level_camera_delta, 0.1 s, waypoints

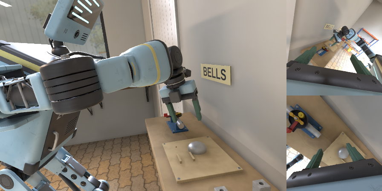R 120 225 557, 22 97 4, 86 -17 -48, 76. L -30 48 951, 40 18 -90, -83 -35 -44, 110. Base. Camera 315, -3 23 97, 99 13 0

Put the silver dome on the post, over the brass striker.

R500500470492469512500 B500500500
